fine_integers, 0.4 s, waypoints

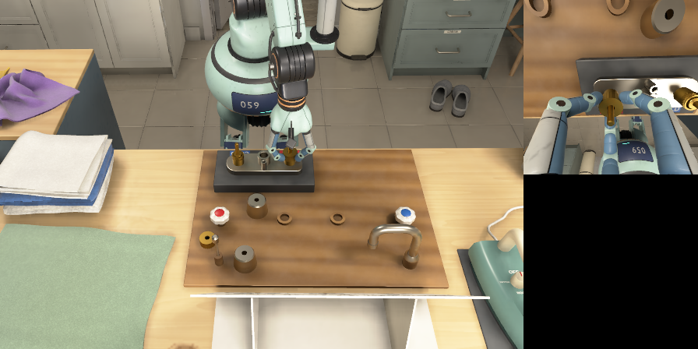R 408 96 946, -1 0 -100, -52 -85 1, 29, tips 0 -22 145, 19 11 146, -21 11 146. Base. Camera 1221 68 1738, -68 -3 -73, -2 100 -3
40844,9636,94571,30191,-8471,-146,2902,0,-2178,14542,1905,1129,14571,-2087,1101,14566,0,0,0

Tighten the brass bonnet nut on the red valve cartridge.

40847,9601,94615,26617,-16507,-110,1406,0,-689,13855,-164,188,13482,8,90,13466,-1,1,1
